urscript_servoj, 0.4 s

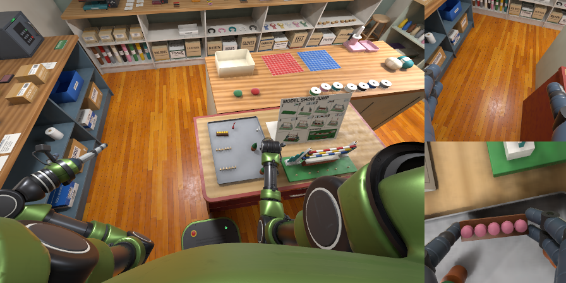R joints 18 -6 99 -10 -51 164, 458 -413 46, -7 -34 -94, -99 12 3, 76, tips 0 -48 146, 12 44 146, -12 45 146. L joints 56 -1 146 76 -112 76, 419 400 408, 81 14 -58, 17 -98 0, 126, tips 0 75 145, 12 -74 147, -12 -74 147. Torso joints 774. Base. Camera 99 -10 904, 51 -8 -86, -16 -99 0
servoj([0.3222, -0.1121, 1.7306, -0.1742, -0.8921, 2.8658]) # right
rq_move(102) # right
set_thumb([0.000, -0.048, 0.146]) # right
set_index([0.012, 0.044, 0.146]) # right
set_middle([-0.012, 0.045, 0.146]) # right
servoj([0.9803, -0.0173, 2.5403, 1.3184, -1.9547, 1.3202]) # left
rq_move(0) # left
set_thumb([0.000, 0.075, 0.145]) # left
set_index([0.012, -0.074, 0.147]) # left
set_middle([-0.012, -0.074, 0.147]) # left
set_torso([0.774])
set_base([0.000, 0.000, 0.0000])

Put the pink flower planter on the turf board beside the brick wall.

servoj([0.3208, -0.1134, 1.7711, -0.1710, -0.9318, 2.8586]) # right
rq_move(133) # right
set_thumb([0.000, -0.038, 0.146]) # right
set_index([0.012, 0.034, 0.146]) # right
set_middle([-0.012, 0.036, 0.146]) # right
set_base([0.000, 0.000, 0.0001])
